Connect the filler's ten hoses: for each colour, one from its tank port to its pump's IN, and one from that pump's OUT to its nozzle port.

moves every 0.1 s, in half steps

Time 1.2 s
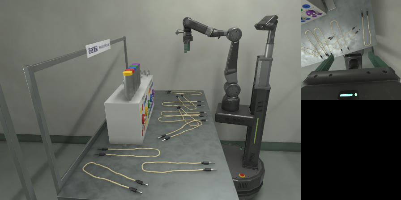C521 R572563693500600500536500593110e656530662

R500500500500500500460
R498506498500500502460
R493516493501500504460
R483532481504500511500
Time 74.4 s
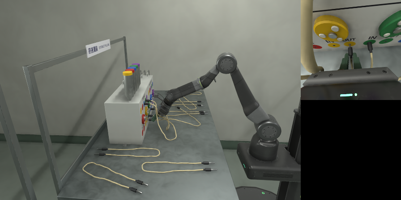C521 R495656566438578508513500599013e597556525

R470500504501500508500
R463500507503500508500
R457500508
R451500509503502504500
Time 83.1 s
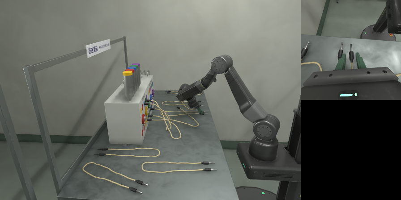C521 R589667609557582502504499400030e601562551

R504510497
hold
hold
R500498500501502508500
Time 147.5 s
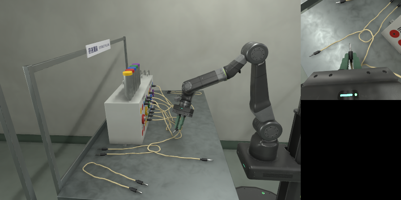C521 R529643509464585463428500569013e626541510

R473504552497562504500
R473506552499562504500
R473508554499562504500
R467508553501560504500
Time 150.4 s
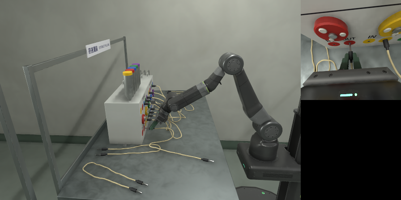C521 R492655536443582508514500599013e598553511

R478498503
R471498506500500502500
R469498506501500506500
R465498507503500508500
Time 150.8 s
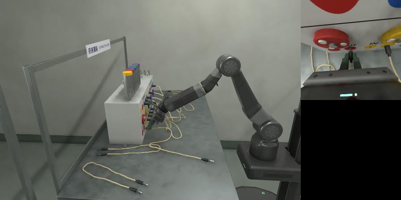C521 R487655536442581507513500599013e594556511

R459498508
R451498509501502504500
R461498507501502510500
R469496506502500516500
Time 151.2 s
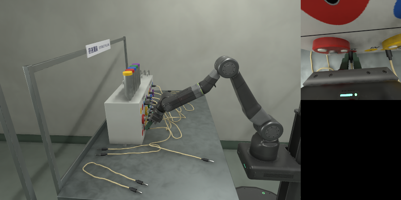C521 R484655536443582508514500599013e592558511

R469496506502500514500
R473496506501500506500
R490498503500500502500
R508498501502500502500
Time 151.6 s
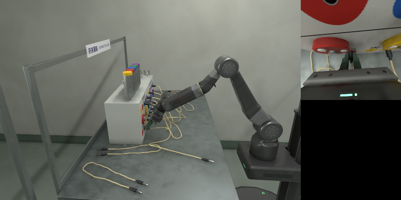C521 R484655536443582507514500599013e592557511

R510498501502500502500
R510498501500500500500
hold
hold
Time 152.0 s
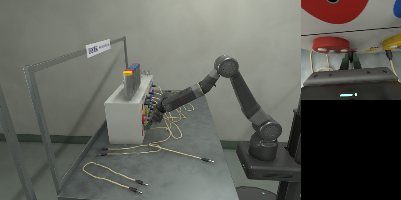C521 R484656536443582508513500599013e593557511

R508498501500500500517
hold
hold
hold
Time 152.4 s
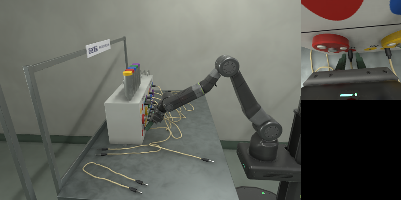C521 R486655537443582508513500599030e593556511

R504496499
R512490498
R526480497
R546464494
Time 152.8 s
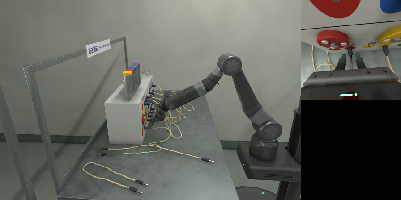C521 R489652536443582508513500599030e596554511

R565450489500498498500
R582442479499488496500
R589446472499476496500
R582460465501464494500
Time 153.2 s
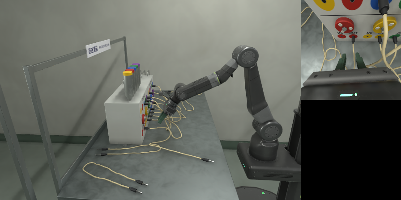C521 R505642532444582502504500600030e614545510

R569474456501452492500
R556488450501444490500
R548498449501438490500
R542504450503438492500
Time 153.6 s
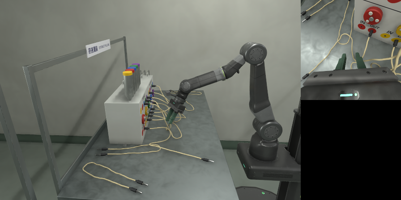C521 R519639521454586480459500591030e624542510

R540504450503438492500
R542504450505438491500
R542504452505438493500
R542502450505440493500
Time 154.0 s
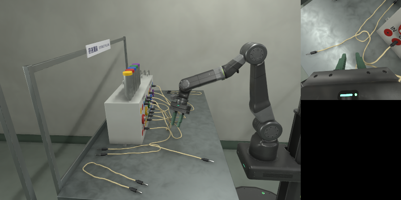C521 R528640510472590465422499562030e624542510

R542502450507440493500
R542504452507440495500
R542504452508440497500
R542504452508440497500
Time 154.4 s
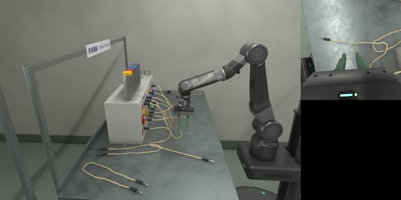C521 R537641499492592463402499521030e623542507

R542504452508440497500
R542504452508440499500
R544502452508440501500
R544502452508440503500
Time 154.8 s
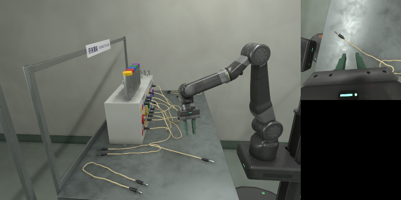C521 R546642488508595469403500474030e623542503

R542502452508440503500
R540502454508440503500
R540504454507440505500
R542512454507440505500
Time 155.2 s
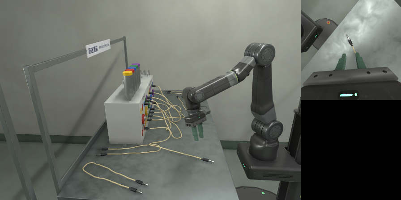C521 R555643477516597481426500433030e626541499

R540520454505444505500
R533540463503456504500
R523554477503470504500
R511550488502484502500
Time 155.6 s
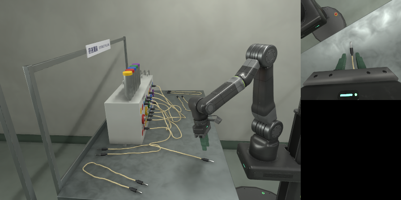C521 R562652470518598490449500414030e626542494

R504534497
R500516502
hold
hold
hold
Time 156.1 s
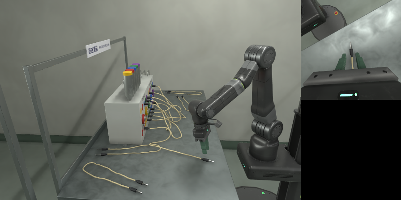C521 R562656470518598490450500414030e623543493

hold
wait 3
R502506502495500493500
R502512502488500483500
R502522502482500470500
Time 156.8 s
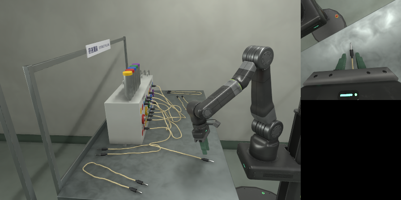C521 R562657470524596486450500414030e620544492

R502530502477500461500
R500538502479500464500
R502540502484500472500
R504532501490500485500
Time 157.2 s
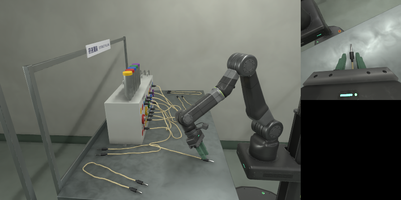C521 R562664471546585473450500414030e602552491

R502524502
R502512502500500500500
hold
hold
